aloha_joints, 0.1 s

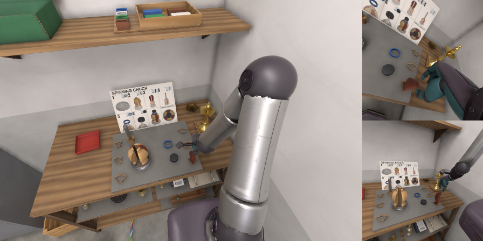R joints 15 36 19 132 27 -25 -29, 444 23 181, -4 0 -100, 100 -4 -4, 18, tips 15 24 125, 15 69 126, 7 43 74, -10 40 66, -21 39 60. Torso joints 880. Camera 20 145 913, 65 -7 -75, -11 -99 0
[0.266, 0.629, 0.334, 2.312, 0.464, -0.433, -0.498, 0.18, 0.015, 0.024, 0.125, 0.015, 0.069, 0.126, 0.007, 0.043, 0.074, -0.010, 0.040, 0.066, -0.021, 0.039, 0.060, 0.880]

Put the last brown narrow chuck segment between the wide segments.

[0.267, 0.636, 0.335, 2.312, 0.460, -0.440, -0.497, 0.16, 0.015, 0.026, 0.125, 0.015, 0.066, 0.126, 0.007, 0.044, 0.073, -0.010, 0.040, 0.066, -0.021, 0.039, 0.059, 0.880]
